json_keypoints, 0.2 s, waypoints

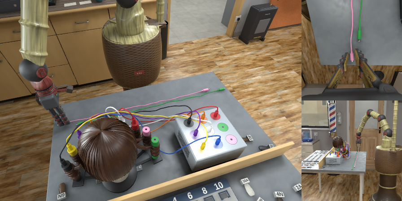R 472 -403 35, 0 -2 -100, 99 10 0, 22. Base. Camera 1037 -115 674, -66 14 -74, 23 97 -2
{"arm": {"points": [471.9, -400.4, 154.8, 451.5, -405.3, 34.8, 493.3, -401.1, 34.9]}, "base": [0.0, 0.0, 0.000]}

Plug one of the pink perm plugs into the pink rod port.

{"arm": {"points": [471.4, -398.6, 144.9, 462.0, -403.2, 25.0, 481.9, -401.2, 25.0]}, "base": [-0.1, 0.0, 0.000]}
